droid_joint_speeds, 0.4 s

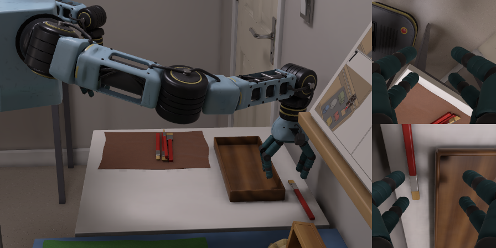R joints 69 43 -69 58 76 -90 -148, 571 -356 61, -5 2 -100, -94 33 5, 66, tips 19 -41 131, 19 41 131, -19 41 131, -19 -41 131. L joints 51 91 -63 142 -100 82 71, 304 289 99, 0 0 -100, 95 32 0, 39, tips 19 27 131, 19 -28 131, -19 -28 131, -19 27 131. Torso joints 663. Base. Camera -171 -1397 678, 39 84 -37, 91 -42 1

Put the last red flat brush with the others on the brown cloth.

[-0.09, 0.24, 0.08, 0.04, -0.01, 0.12, -0.20, 0.41, 0.000, 0.000, 0.000, 0.000, 0.000, 0.000, 0.000, 0.000, 0.000, 0.000, 0.000, 0.000, 0.00, 0.00, 0.00, 0.00, 0.00, 0.00, 0.00, 0.66, 0.000, 0.000, 0.000, 0.000, 0.000, 0.000, 0.000, 0.000, 0.000, 0.000, 0.000, 0.000, 0.000, 0.000, 0.000, 0.000]
